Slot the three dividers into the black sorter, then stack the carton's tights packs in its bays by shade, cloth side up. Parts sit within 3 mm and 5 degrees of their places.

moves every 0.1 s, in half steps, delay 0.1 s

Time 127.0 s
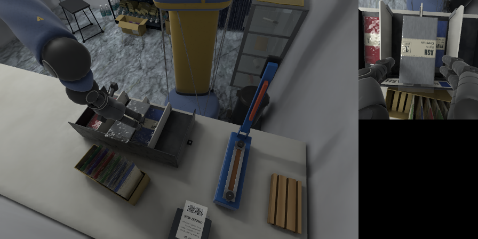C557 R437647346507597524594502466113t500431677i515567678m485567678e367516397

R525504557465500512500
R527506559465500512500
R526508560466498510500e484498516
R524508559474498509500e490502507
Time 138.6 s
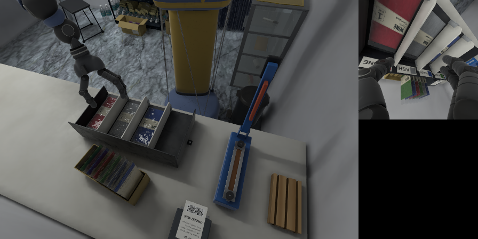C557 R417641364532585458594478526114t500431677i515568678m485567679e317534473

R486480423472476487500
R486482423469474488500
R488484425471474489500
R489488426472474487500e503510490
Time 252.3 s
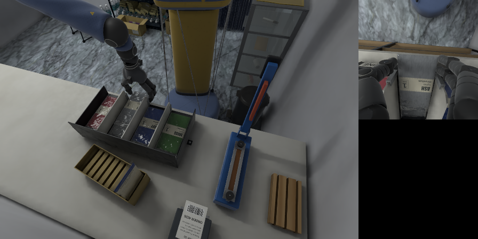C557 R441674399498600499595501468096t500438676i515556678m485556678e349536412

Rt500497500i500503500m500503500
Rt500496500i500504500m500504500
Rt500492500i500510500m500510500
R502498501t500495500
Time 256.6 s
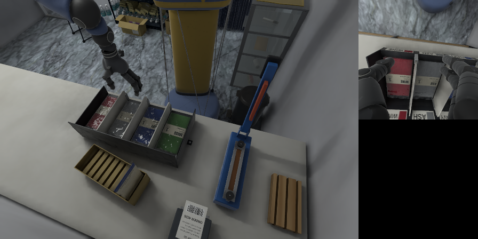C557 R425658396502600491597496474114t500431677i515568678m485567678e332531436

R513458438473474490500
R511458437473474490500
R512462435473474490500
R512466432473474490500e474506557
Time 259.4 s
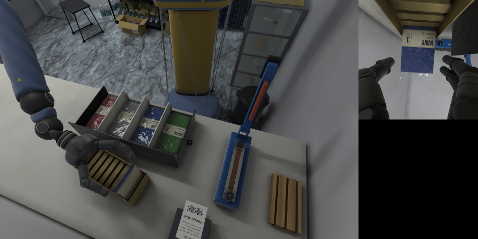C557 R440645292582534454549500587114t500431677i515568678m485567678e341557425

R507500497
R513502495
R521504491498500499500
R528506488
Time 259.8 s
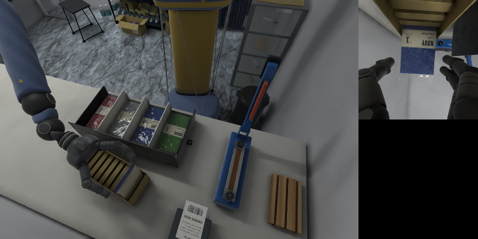C557 R441646291582534454549500587114t500431677i515568678m485567678e342557425

R532508486500500497500
R532508486
R523506492498502499500
R516502494
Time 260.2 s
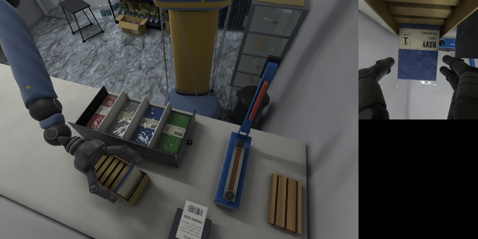C557 R447649287582532454549500587114t500431677i515568678m485567678e346561420

hold
hold
Rt500508500i500496500m500497500
Rt500516500i500488500m500489500
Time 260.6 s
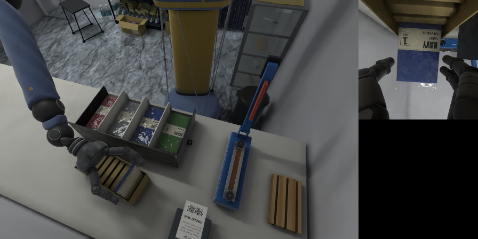C557 R448649287582532453549500587114t500431677i515568678m485567678e346562420

R503496502t500514500i500488500
Rt500508500i500488500m500489500
Rt500493500i500498500m500501500
Rt500498500i500496500m500501500
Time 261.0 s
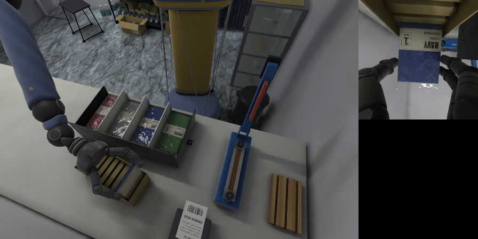C557 R448649287582532453549500587096t500440677i515560678m485557678e346562420

Rt500504500i500495500m500497500
Rt500511500i500490500m500491500
Rt500511500i500489500
Rt500510500i500488500m500493500
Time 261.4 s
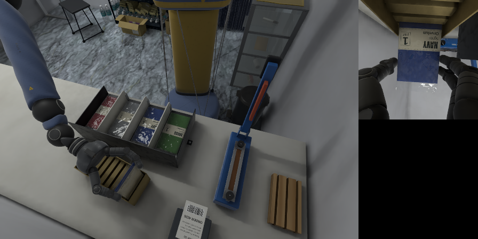C557 R448649287582532453549500587094t500440677i515558678m485555678e346562420

Rt500511500i500488500
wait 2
R502486501
R502472501e498488499
R503446502e493472500
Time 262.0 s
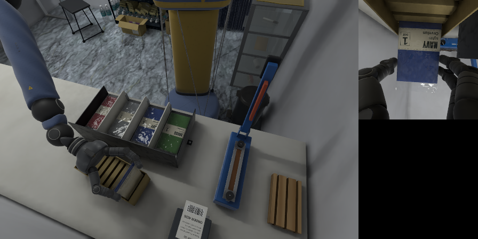C557 R448647287582532453550500587093t500440677i515557678m485554678e346560420

R503426502
R502408504502500501500
R501402506504502501500
R501404508508504503500
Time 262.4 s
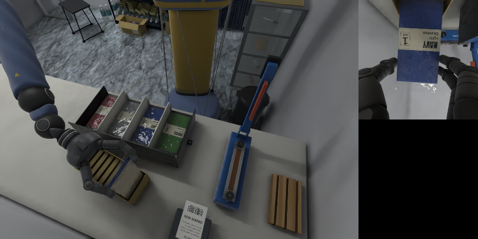C557 R448632287582533453550500587093t500440677i515557678m485554678e343553422

R503420512514508505500e482442514
R503436517519512508500
R505448521525514510500
R502456524529516511500
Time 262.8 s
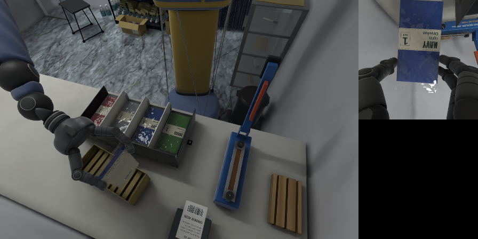C557 R448617290576543451558491581093t500440677i515557678m485554678e338539427

R503462527531518512500
R503468527531520515500
R505474528531520515500
R507482527532520513500
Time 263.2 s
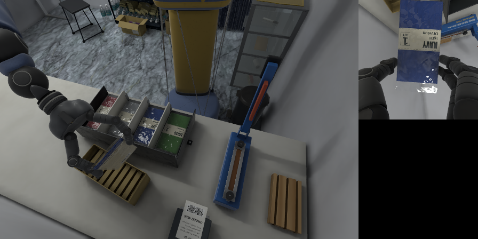C557 R448611296565559452570480569093t500440677i515557678m485554678e337528428

R509490529532520513500
R512498528531518512500e525456471
R512504531531518512500e527462470
R512512531531520515500
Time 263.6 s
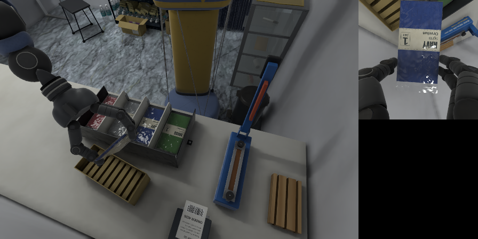C557 R449611302553574458580472553093t500440677i515557678m485553678e341520423

R512518531531520515500
R515522530532520513500
R515524530532520513500
R515524530532520513500
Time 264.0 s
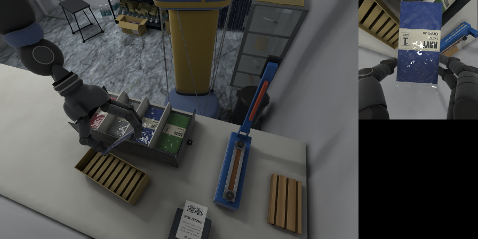C557 R451615307542585468588469535093t500440677i515557678m485553678e346516418

R515524530531520515500
R517526532531520515500e553484450
R518528533532520513500e556486449
R518532530532520513500
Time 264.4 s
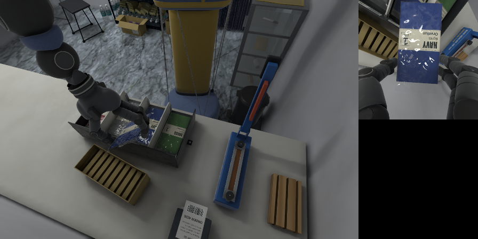C557 R453621314531594482595472515092t500440677i515557678m485553678e355513408

R519536528532520513500
R521540530532520513500
R521540530529520514500
R521542530529520514500
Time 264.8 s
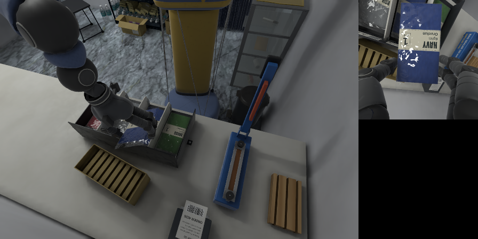C557 R457630321520598502598480493092t500440677i515557678m485553678e370513396

R521544530531520512500
R522546528531520512500e572528451
R522544528529520514500e573526454
R520538527528518513500e575514458
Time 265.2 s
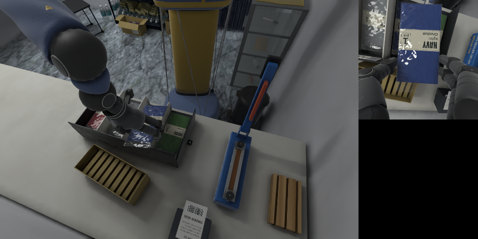C557 R461640326514597521596492475092t500440677i515557678m485553678e383518386

R517532524523514509500e563504467
R511520515515510506500e546502477
R507512510509506504500
R504506508505502504500
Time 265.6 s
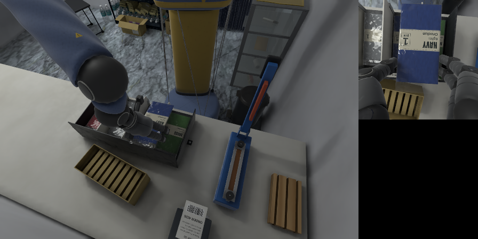C557 R463646330512594532594500467092t500440677i515557678m485552678e391518382

R502500504
hold
hold
R503502502
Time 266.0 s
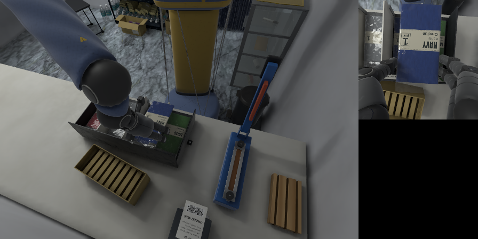C557 R463646330511594533594501466092t500440677i515557678m485552678e393519381

R503508502497502500500
R502518504496502502500
R499524504495500504500
R500526503495500504500
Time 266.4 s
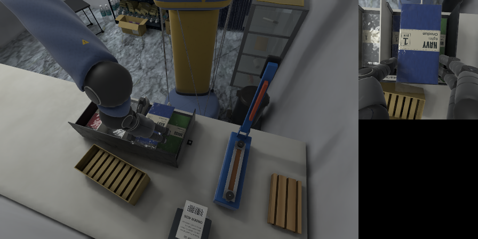C557 R463650330510595531594502466092t500440677i515557678m485552678e392521381

R502522504
R503514502497500500500
R502506501t500508500i500491500m500497500
Rt500503500i500497500m500499500
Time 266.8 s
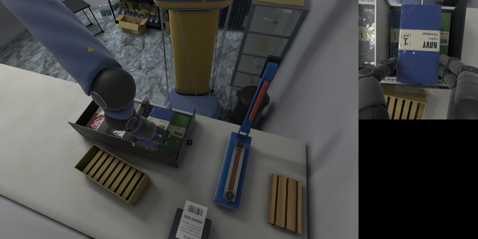C557 R463654330509595529594502466092t500440677i515558678m485552678e392523381

Rt500499500i500501500m500501500
Rt500498500i500502500m500503500
Rt500497500i500503500m500504500
Rt500496500i500504500m500505500
R502498504t500491500i500509500m500513500
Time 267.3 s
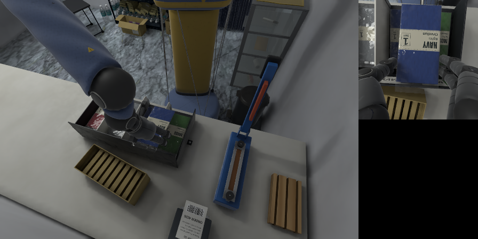C557 R463654330509595529594502466097t500438677i515560678m485555678e392523381

Rt500494500i500507500
hold
hold
hold
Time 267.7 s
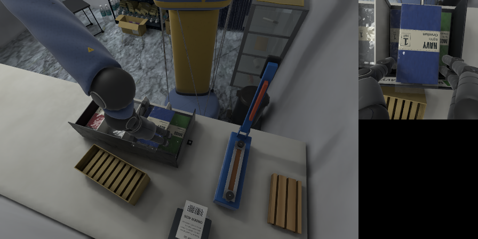C557 R463654331509595529594502466113t500431677i515567678m485567678e392524381

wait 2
R502490504
R504482508
R508470513499500502500
R509462521496500502500
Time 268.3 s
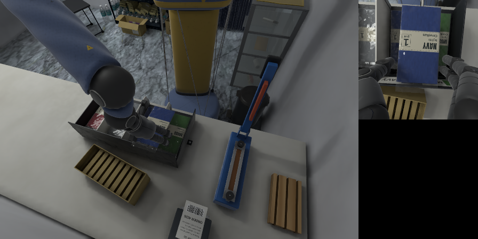C557 R463652331509595529594502466114t500431677i515567678m485567678e391522382

R514468532487500505500e478474514
R519484546478500506500
R522496555470500511500
R524502559465500512500
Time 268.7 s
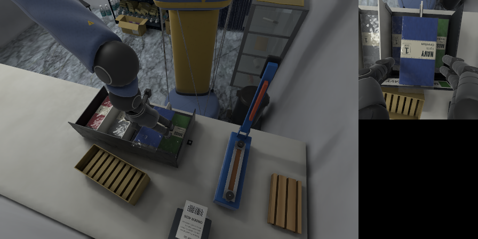C557 R466648338505598518594502466114t500431677i515567678m485567678e385517385

R527506561465498512500
R527510561469498509500e496496502
R526512560477500508500e505500496
R522512558487500505500e509504494
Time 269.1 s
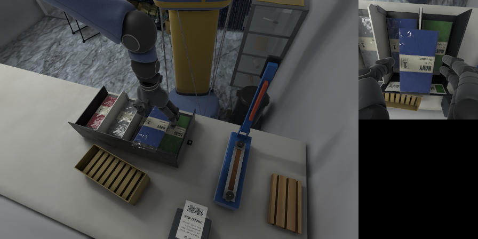C557 R470649348497600496594501466114t500431677i515567678m485567678e383516386

R520512551493500503500
R516510543
R513508534
R509504521
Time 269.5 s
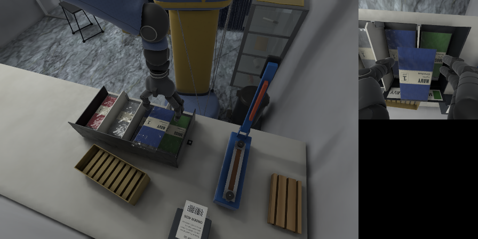C557 R474652358495599489594501466114t500431677i515567678m485567678e385517385

hold
hold
hold
R502500501
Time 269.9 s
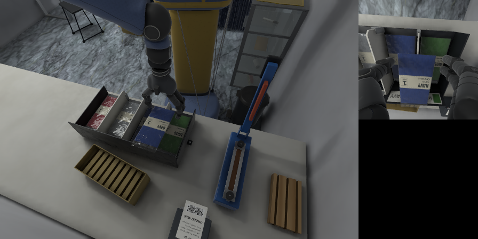C557 R475653361495599490594501466114t500431677i515567678m485567678e386518385

R499504502
R499508502
R498510499500502500500
R498508499
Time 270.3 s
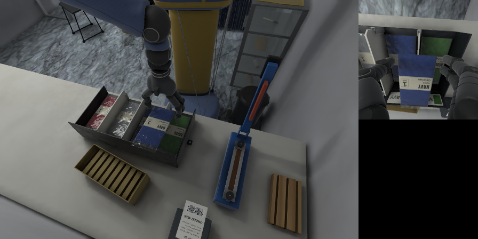C557 R474655361495599490594501466114t500431677i515567678m485567678e386519385

R500504500
hold
R502498504
Rt500510500i500491500m500493500
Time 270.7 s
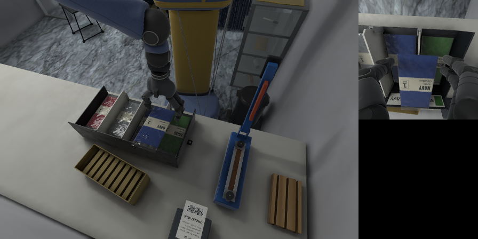C557 R474656360495599490594501465114t500431677i515567678m485567678e385520385

Rt500513500i500488500m500489500
Ri500488500m500489500
Ri500489500m500489500
Rt500496500i500498500m500501500
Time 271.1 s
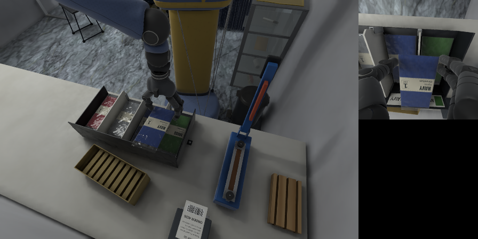C557 R474656360495599490594501465097t500440677i515559678m485559678e385520385

Rt500501500i500496500m500499500
Rt500507500i500495500m500497500
Rm500495500
Rt500512500i500491500m500491500
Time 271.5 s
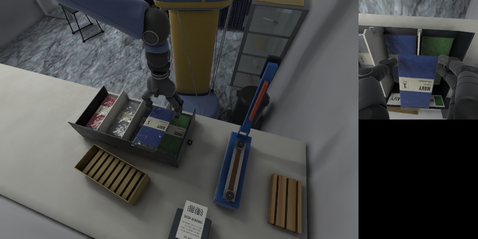C557 R474656360495599490594501465096t500439677i515557678m485558678e385520385

Ri500490500m500491500
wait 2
R503496502
R503492502
R504486505
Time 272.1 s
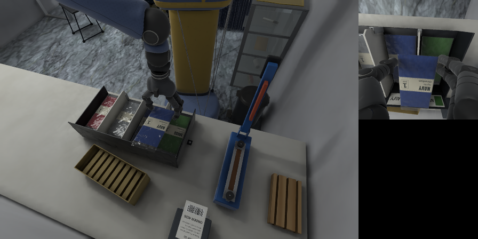C557 R474655360495599490594501465095t500439677i515556678m485557678e385520385

R503480510
R500476517
R495476528501500498500e485484511
R484482553504498498500
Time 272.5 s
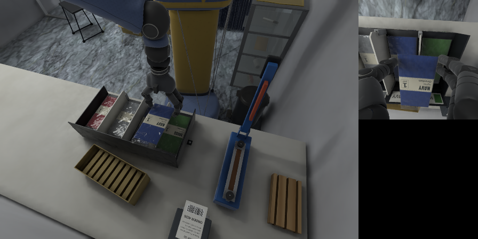C557 R474652363495599490594501465095t500439677i515556678m485557678e385518385

R475488576510498497500
R475496590510498497500
R479500591510498497500e457510526
R493506581e479510512
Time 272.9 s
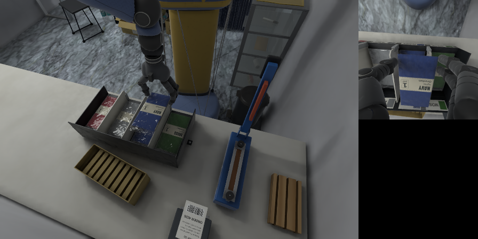C557 R469651381498600495594500467095t500439677i515556678m485557678e375517391

R505512568504498501500e494516501
R512526548e502528494
R509540531e502536494
R505552511e498542496
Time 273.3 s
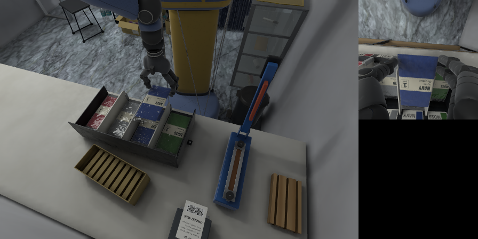C557 R470655391498600497595501468095t500439677i515556678m485557678e376520390

R500558497e500548497
R499556494e494544501
R501546496e494540501
R502528497e496526502
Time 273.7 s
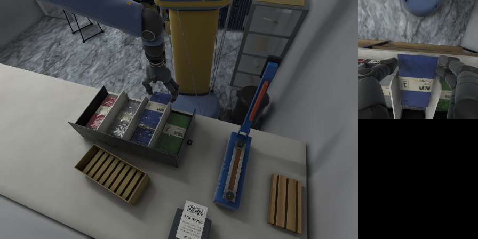C557 R469667390498600498595501468095t500439677i515556678m485557678e378530389

R502520501e495520504
R502506501e492510504
R502496501e492500504
Re493500503
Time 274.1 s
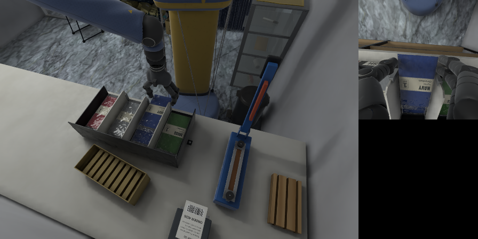C557 R469670390498600497595501468095t500439677i515556678m485557678e378533389

hold
hold
R500498500
R498504499
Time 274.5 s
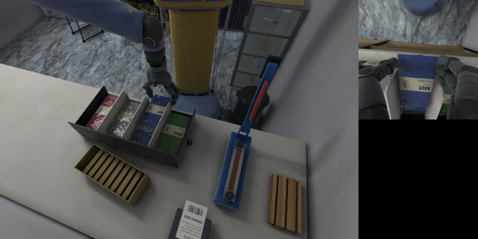C557 R469671390498600497595501468095t500439677i515556678m485557678e378533389

R498506499503500500500
R498504499t500509500i500494500m500494500
Rt500503500i500498500m500498500
Rt500499500i500501500m500501500
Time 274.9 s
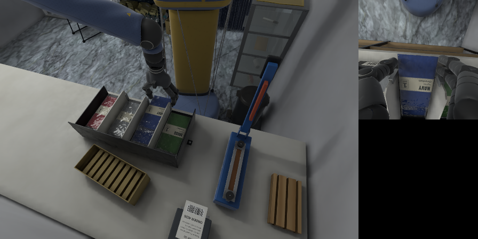C557 R469672389498600499595501468096t500438677i515557678m485557678e377534389

R502498501t500498500i500502500m500502500
Rt500497500i500503500m500504500
Rt500496500i500504500m500505500
Rt500492500i500509500m500509500
Rt500495500
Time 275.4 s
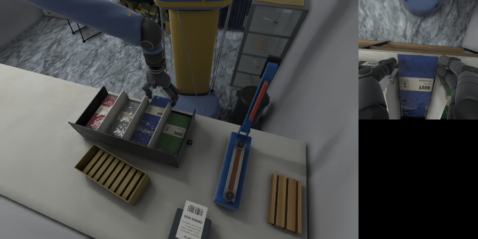C557 R468672389498600499595501468102t500436677i515560678m485560678e377534389

hold
hold
hold
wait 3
R506498512
